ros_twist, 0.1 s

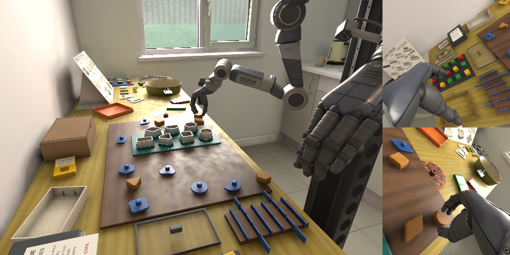R 306 -440 903, 0 0 -100, 40 -92 -1, 32, tips 15 23 124, 24 69 126, 7 70 125, -10 40 66, -21 39 60. L 432 286 1099, 0 0 -100, -100 0 0, 96, tips 15 12 123, 21 -106 124, 4 -106 125, -13 -107 122, -28 -104 102. Base. Camera 745 477 1278, -36 -84 -41, -92 40 -1

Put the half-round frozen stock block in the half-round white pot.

right_twist: {linear: {x: -0.002, y: 0.005, z: -0.024}, angular: {x: 0.00, y: 0.00, z: 0.00}}
right_gripper: {position: 0.024}
right_thumb: {thumb_x: 0.001, thumb_y: 0.017, thumb_z: 0.000}
right_index: {index_x: 0.000, index_y: -0.026, index_z: 0.000}
right_middle: {middle_x: 0.000, middle_y: -0.032, middle_z: 0.000}
right_ring: {ring_x: 0.000, ring_y: 0.000, ring_z: 0.000}
right_little: {little_x: 0.000, little_y: 0.000, little_z: 0.000}
left_twist: {linear: {x: 0.000, y: 0.000, z: 0.000}, angular: {x: 0.00, y: 0.00, z: 0.00}}
left_gripper: {position: 0.096}
left_thumb: {thumb_x: 0.000, thumb_y: 0.000, thumb_z: 0.000}
left_index: {index_x: 0.000, index_y: 0.000, index_z: 0.000}
left_middle: {middle_x: 0.000, middle_y: 0.000, middle_z: 0.000}
left_ring: {ring_x: 0.000, ring_y: 0.000, ring_z: 0.000}
left_little: {little_x: 0.000, little_y: 0.000, little_z: 0.000}
cmd_vel: {linear: {x: 0.000, y: 0.000}, angular: {z: 0.00}}
